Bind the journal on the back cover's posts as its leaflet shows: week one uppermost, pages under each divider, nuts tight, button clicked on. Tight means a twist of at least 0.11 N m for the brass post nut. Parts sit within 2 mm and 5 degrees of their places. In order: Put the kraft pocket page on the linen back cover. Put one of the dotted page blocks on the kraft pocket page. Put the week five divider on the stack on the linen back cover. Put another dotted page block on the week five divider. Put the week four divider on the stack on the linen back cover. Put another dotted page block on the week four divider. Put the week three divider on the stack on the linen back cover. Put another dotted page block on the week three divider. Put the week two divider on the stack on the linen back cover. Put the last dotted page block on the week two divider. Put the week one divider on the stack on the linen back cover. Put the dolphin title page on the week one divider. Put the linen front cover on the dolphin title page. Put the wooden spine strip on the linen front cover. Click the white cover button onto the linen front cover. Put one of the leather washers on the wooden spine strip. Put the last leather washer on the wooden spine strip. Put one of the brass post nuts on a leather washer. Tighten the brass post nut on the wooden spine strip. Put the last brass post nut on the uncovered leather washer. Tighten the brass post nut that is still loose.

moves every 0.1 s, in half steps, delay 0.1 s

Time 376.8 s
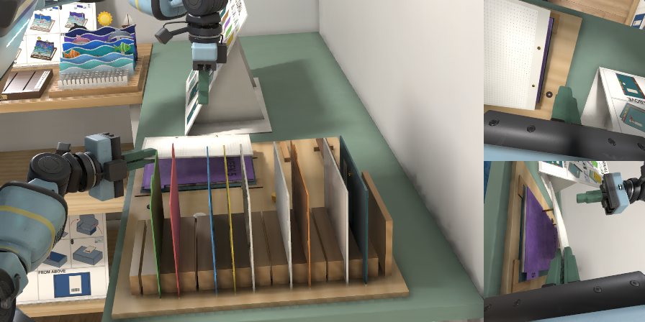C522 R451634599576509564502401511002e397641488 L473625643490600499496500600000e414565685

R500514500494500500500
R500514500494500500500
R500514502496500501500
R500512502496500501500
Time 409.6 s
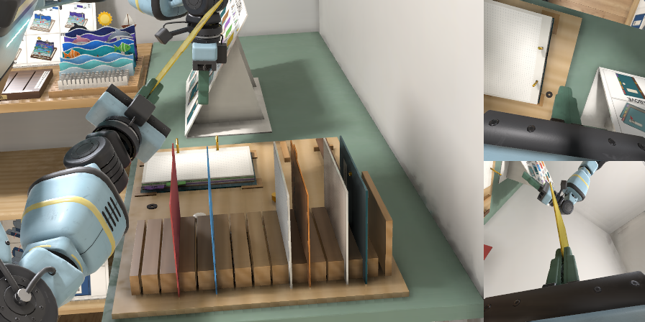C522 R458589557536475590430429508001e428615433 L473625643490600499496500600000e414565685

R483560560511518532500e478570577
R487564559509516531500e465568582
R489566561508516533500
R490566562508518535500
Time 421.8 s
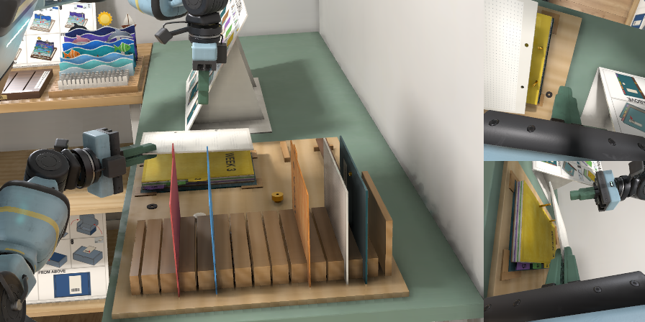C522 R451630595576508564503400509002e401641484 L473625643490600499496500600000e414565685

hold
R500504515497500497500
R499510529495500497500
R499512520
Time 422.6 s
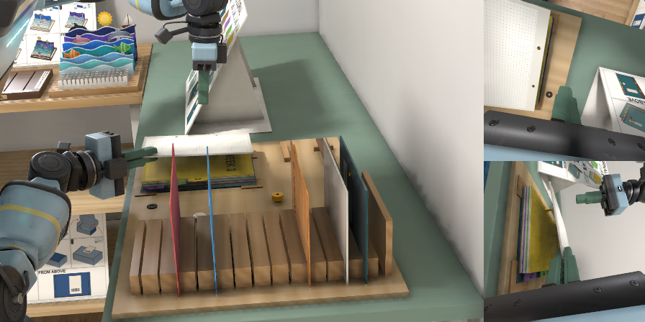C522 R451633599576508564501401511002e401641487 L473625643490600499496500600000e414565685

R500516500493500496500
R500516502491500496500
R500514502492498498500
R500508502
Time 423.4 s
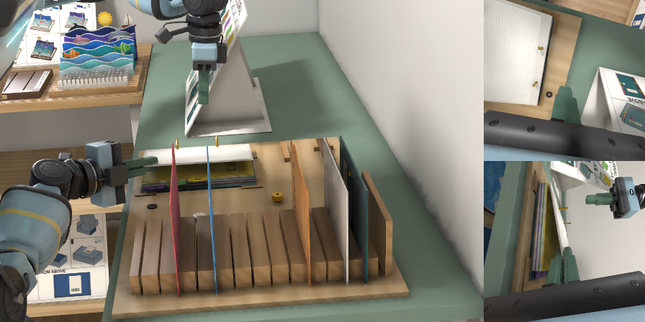C522 R451637600576511564499402518002e401641487 L473625643490600499496500600000e414565685

hold
hold
hold
R499498496
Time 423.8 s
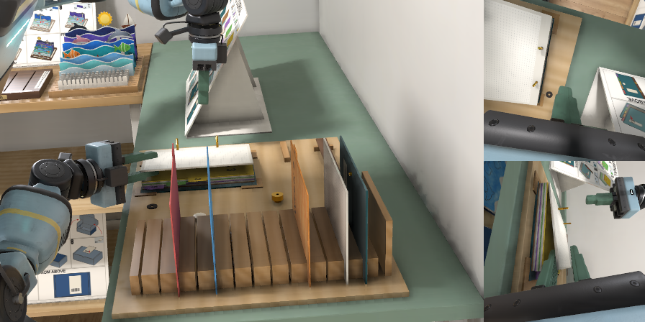C522 R451637600576511564499402518021e401641487 L473625643490600499496500600000e414565685

R486498476
R471498453500500498500e488504449
R467490442500494492500
R474476442500488485493
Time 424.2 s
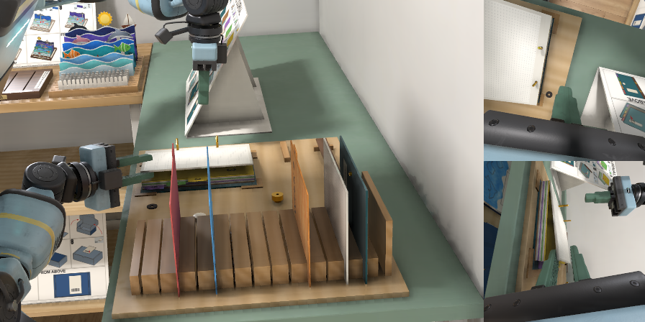C522 R447637593576510565497402518021e400641478 L473625643490600499496500600000e414565685

R486460443499482479500
R495448447498478475500
R505440450497476470500
R510434451497474470500
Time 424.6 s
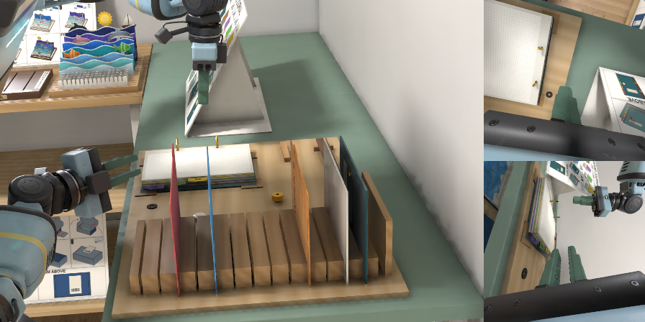C522 R444628580566499575479404517014e407637460 L473625643490600499496500600000e414565685

R515428450497474470500
R517424451497476472500
R521424450495476472500
R525424451495474472500
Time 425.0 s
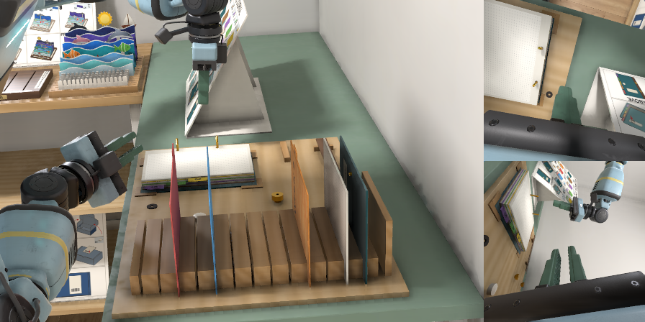C522 R448612569549488586456411514014e422625442 L473625643490600499496500600000e414565685

R530424448493474471500
R533426444490476473500
R538432440488478472500
R545438437484478473500
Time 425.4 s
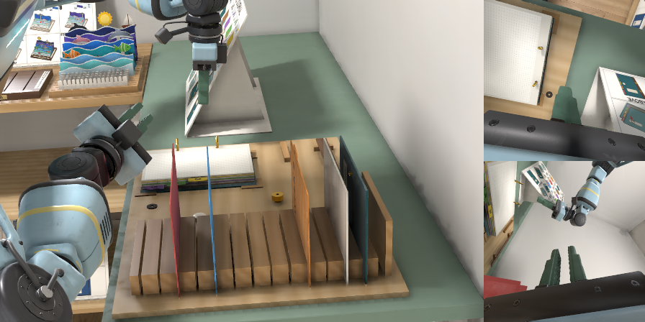C522 R455596557530486594436424509014e432605426 L473625643490600499496500600000e414565685

R552452433482478475500
R560470428480480474500
R562488425477482476500
R563498423475484475500e488476481
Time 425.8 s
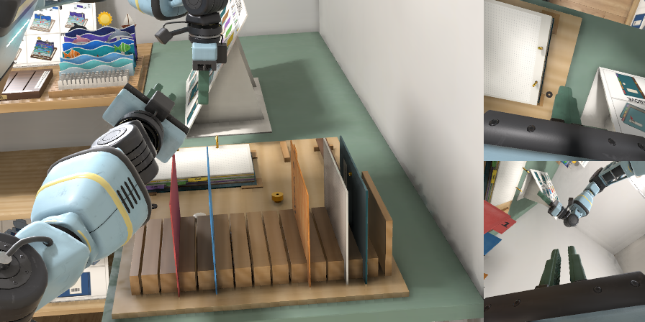C522 R467587542513496599421439508014e427596416 L473625643490600499496500600000e414565685

R564506426475484477500e502470484
R566514426475484477500e510474492
R566522428473486477500
R567528432473488477500
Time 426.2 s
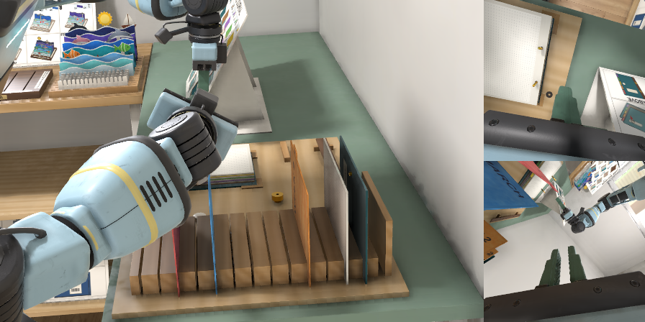C522 R482589525502513599410456507014e429590414 L473625643490600499496500600000e414565685

R566532436473486477500
R566536436472486479500
R567538441471488478500
R566542445471488478500e537482518
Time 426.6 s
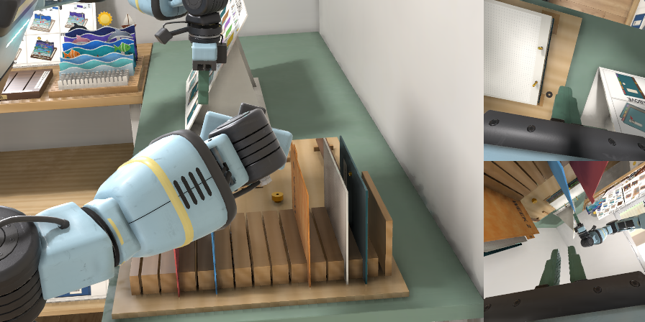C522 R497597511496533594404474505014e436588418 L473625643490600499496500600000e414565685

R562546450473488477500
R559550453471488476500
R553552464471488478500
R544550474472490480500
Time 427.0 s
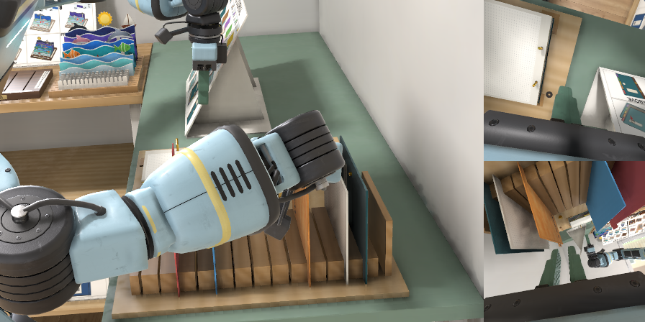C522 R511607500495553585400492499014e444586423 L473625643490600499496500600000e414565685

R526532486483494487500
hold
R500502500
hold
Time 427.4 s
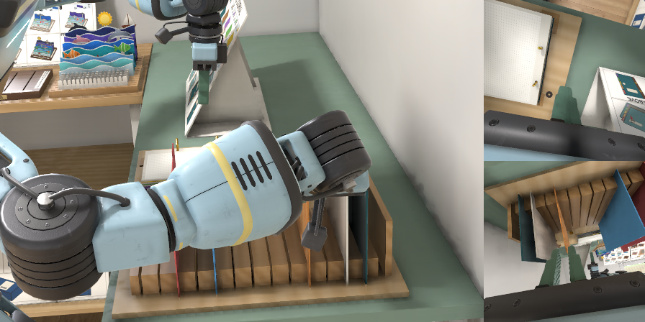C522 R515612498496562579400500495014e446585425 L473625643490600499496500600000e414565685

R500502502
R499508512
R498516522
R497522526
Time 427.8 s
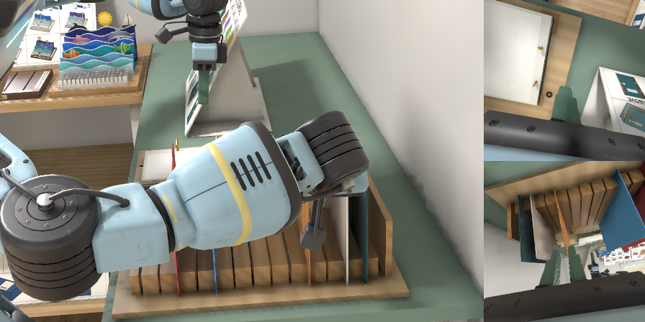C522 R515613499496562579400500495014e446586426 L473625643490600499496500600000e414565685

R499522527
R499520529
R499520527
R500512516
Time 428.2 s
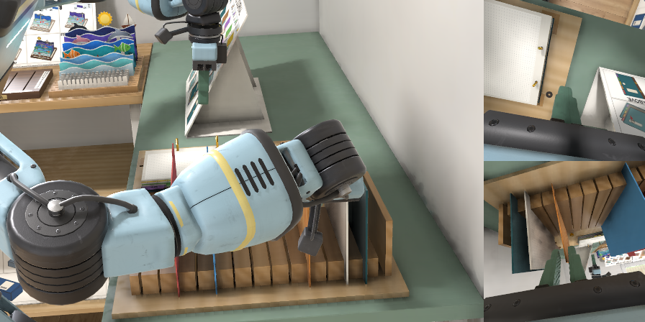C522 R515618505496562579400500495014e447589429 L473625643490600499496500600000e414565685

R499504504
hold
R500500500500500500486
hold
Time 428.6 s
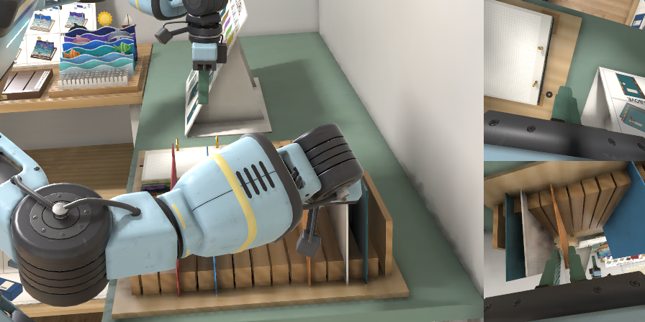C522 R515619507496562579400500495014e447589429 L473625643490600499496500600000e414565685

hold
hold
hold
hold
R502466500e504480493
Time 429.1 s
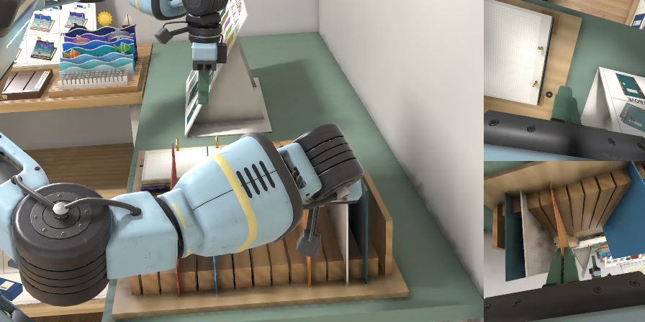C522 R515619507496562579400499495001e447589429 L473625643490600499496500600000e414565685

R501430504504500499500
R500410516515500500500
R501406529529500499500
R501406535535500501500
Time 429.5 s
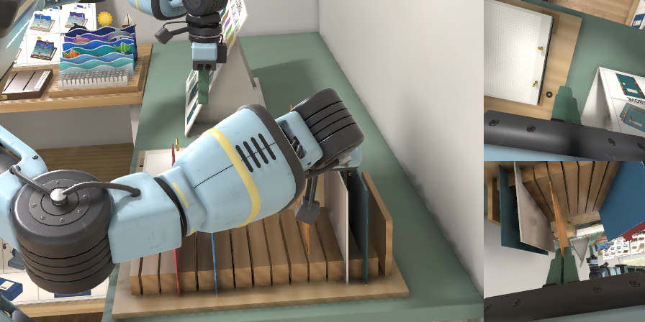C522 R515602510496552585400500495001e449586429 L473625643490600499496500600000e414565685

R499408535537500501500e504504507
R499408537539500500500e504506509
R497412536539502502500e503512511
R484430539534506511500
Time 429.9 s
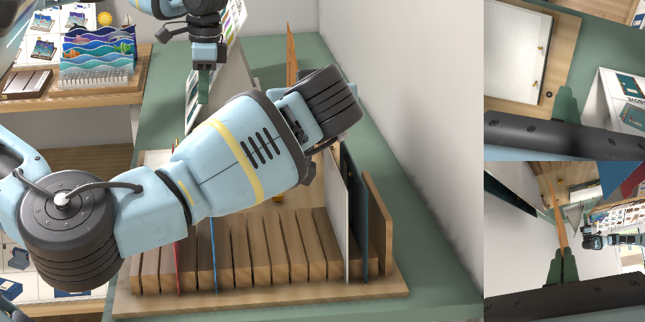C522 R514582518496527596400500496001e450587431 L473625643490600499496500600000e414565685

R469448542530510518500
R456468544528512521500
R445484546527514523500
R439498546527514525500
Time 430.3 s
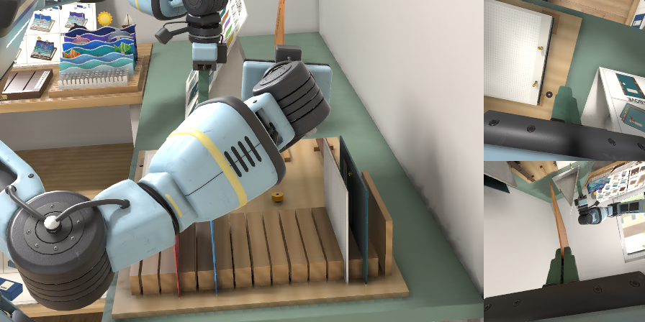C522 R505574528502506600401484503001e444594429 L473625643490600499496500600000e414565685

R437504546524514527500e457530481
R434510547524514527500e459528483
R432514547523514524500
R432518547522514526500
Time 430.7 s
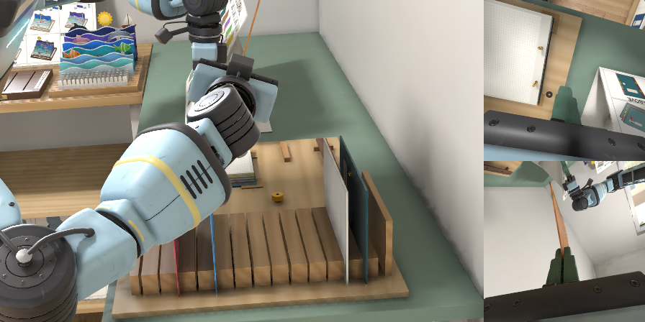C522 R490576538514490598408463509001e436600425 L473625643490600499496500600000e414565685

R434520547522516526500
R435522552522516528500
R437522554520516528500
R438526556517516529500e526500521
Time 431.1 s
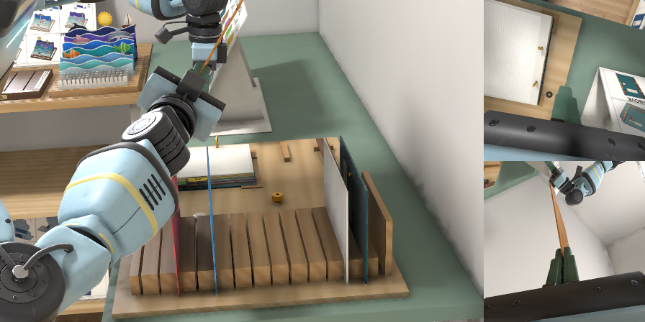C522 R476580549529479593419443513001e434602425 L473625643490600499496500600000e414565685

R440532557515516531500
R446542558512516532500
R452550560512516532500
R459560562512516532500
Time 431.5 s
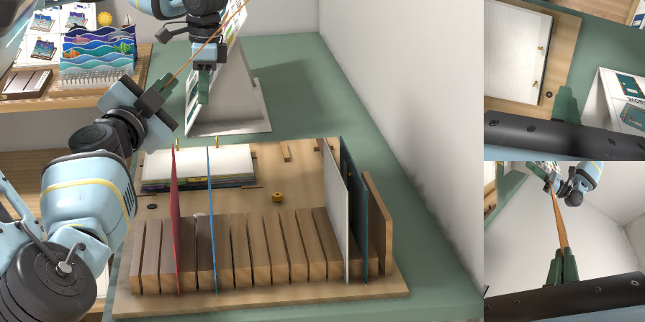C522 R463589562546479586437423515001e437612437 L473625643490600499496500600000e414565685

R466566561511516532500
R472572561511516532500
R476576560510516534500
R480578561510516534500
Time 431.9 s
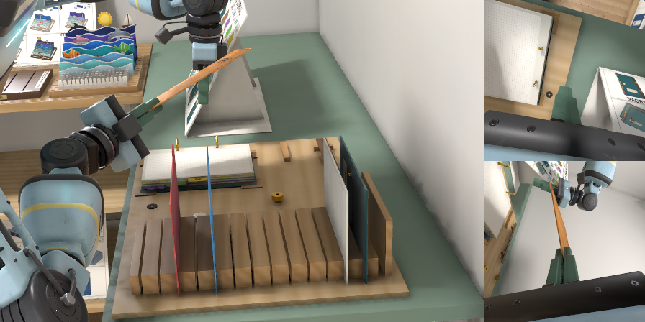C522 R456604575561486578460409515001e426630457 L473625643490600499496500600000e414565685

R483578560508514533500
R485576558508514533500
R487574559508516533500
R490572557508516533500
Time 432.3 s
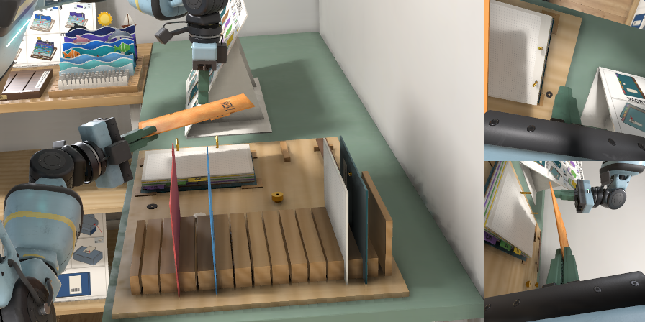C522 R453621589571498570486402512001e412639474 L473625643490600499496500600000e414565685

R492564549506514533500
R495538530505508520500
R498512510502504507500
hold
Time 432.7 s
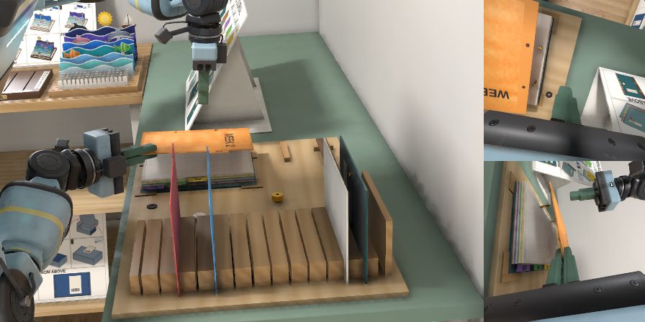C522 R451630596576507565502400509001e404640484 L473625643490600499496500600000e414565685

hold
R498506514496498499500
R497512526494500499500
R499512520497500497500
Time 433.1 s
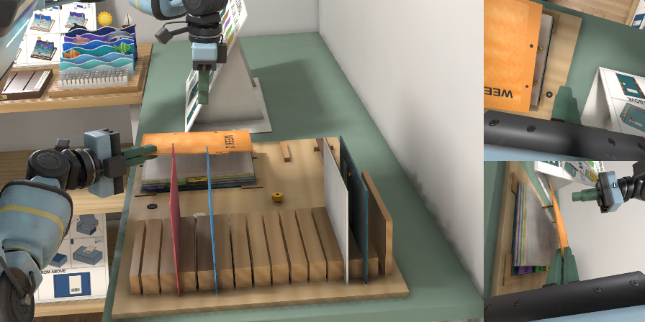C522 R451631598576508564501401511001e404640487 L473625643490600499496500600000e414565685

R499512506
R500512500
R500514500
R500516500496500499500
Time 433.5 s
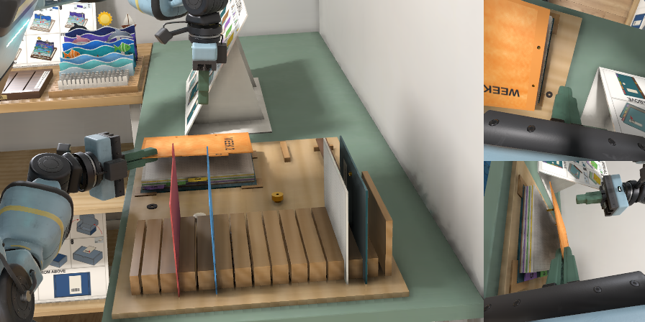C522 R451634599576508565500401511001e404640487 L473625643490600499496500600000e414565685

R500514500492500498500
R500514502491500496500
R500514502491500496500
R500508500
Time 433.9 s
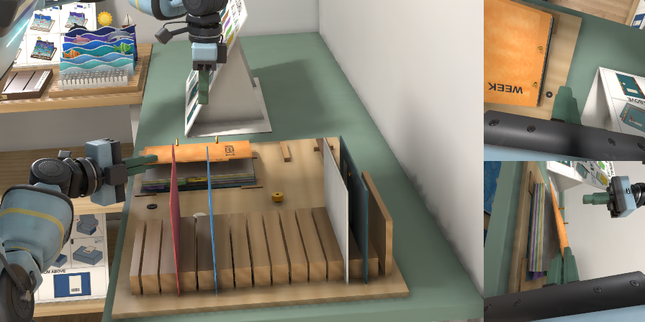C522 R451637600576510564498402518001e404640487 L473625643490600499496500600000e414565685

hold
hold
R500500500500500500515
hold
hold
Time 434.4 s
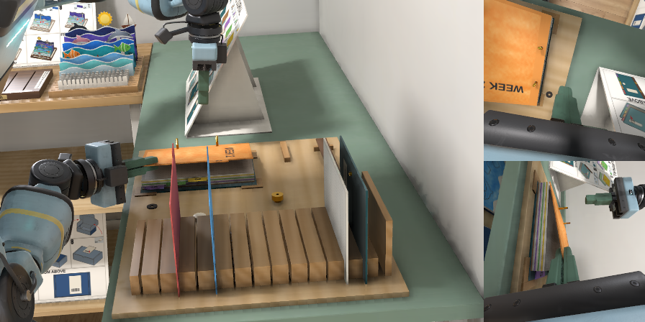C522 R451637600576510564498402518012e404640487 L473625643490600499496500600000e414565685

hold
R491500487
R476500465e493504463
R468494446499496496500
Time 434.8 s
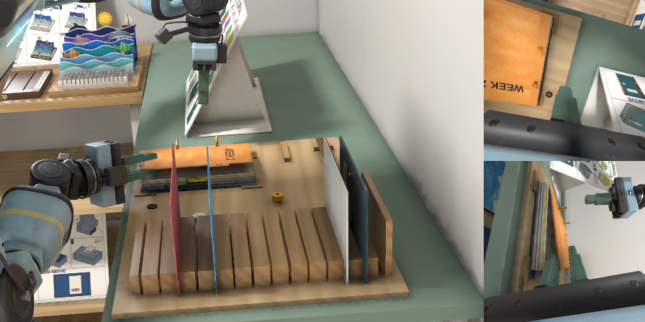C522 R450637597576510564498402518016e403641484 L473625643490600499496500600000e414565685

R472482439501492490500
R482468440500486484497
R492452444498480475500
R502438445497476470500
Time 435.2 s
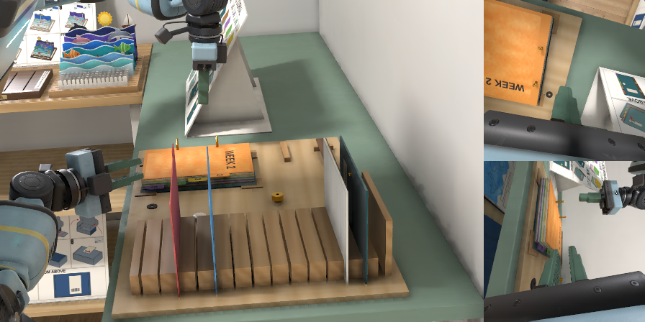C522 R445632584571503570487402518013e406639466 L473625643490600499496500600000e414565685

R509430447499476471500
R515424448499476471500
R519422449497476470500e570442421
R523420450495476470500
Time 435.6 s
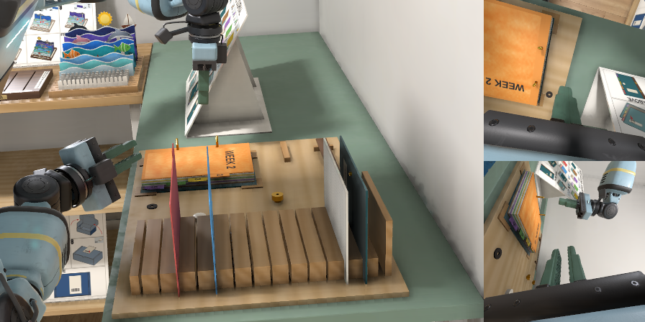C522 R447617572557490582463408515013e420629448 L473625643490600499496500600000e414565685

R527420449495476472500
R532420446493476471500
R537422443488476472500
R544428441486476474500
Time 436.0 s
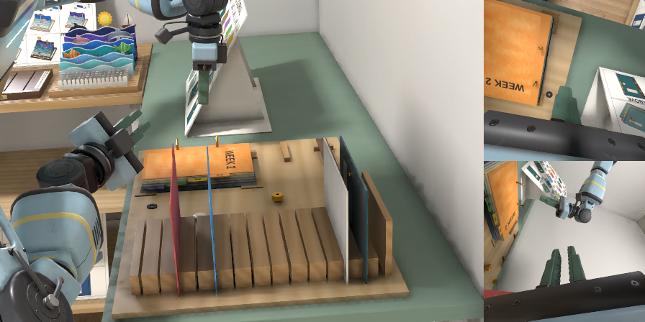C522 R454600561538484591442419510013e433609431 L473625643490600499496500600000e414565685

R549436438486478474500
R556450436484480475500
R560468435479480476500
R567484432477482476500
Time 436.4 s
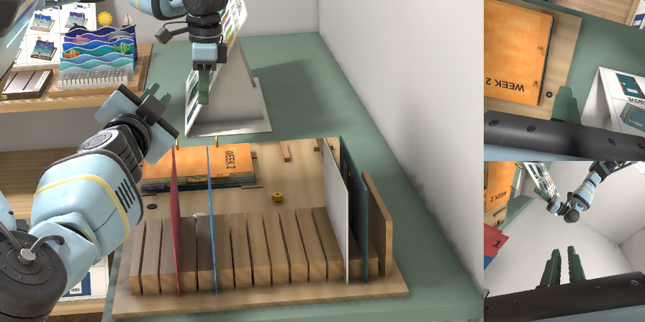C522 R465587547520490598426434509013e430596419 L473625643490600499496500600000e414565685

R572496430475484477500e486492488
R574504430475484477500e506480491
R576510431475484477500e519478499
R577520431475484477500e525482506
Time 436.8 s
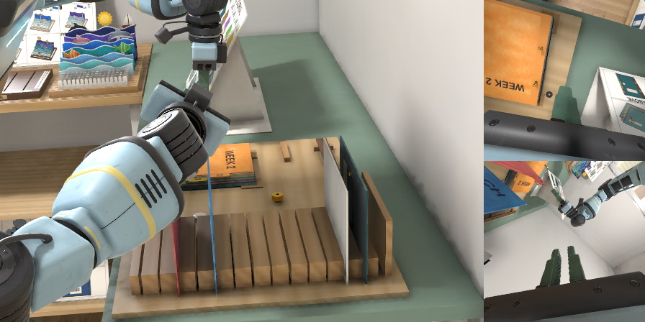C522 R482587532507506600414450509013e430593417 L473625643490600499496500600000e414565685

R579526433473486477500
R580532436472486479500
R580536438472486479500
R579540442472486479500
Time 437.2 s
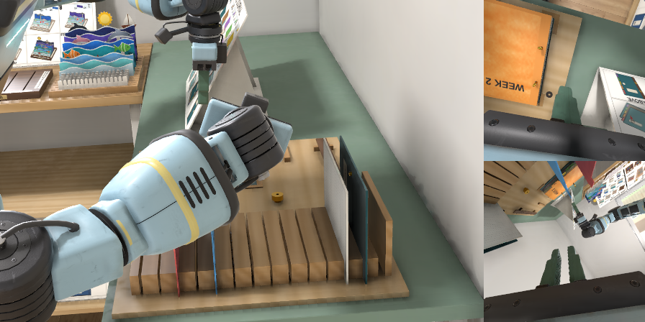C522 R500593517499525597406467507013e438591421 L473625643490600499496500600000e414565685

R580544444471488478500
R578546446471488478500e551476534
R575548449471488478500e551472536
R569550458471488478500
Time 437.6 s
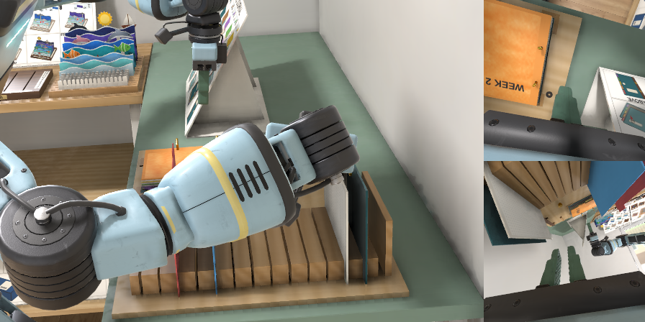C522 R517602505495545589401485502013e449586429 L473625643490600499496500600000e414565685

R562554466471488478500
R547546477476490481500
R523524491486496490500
R504508499
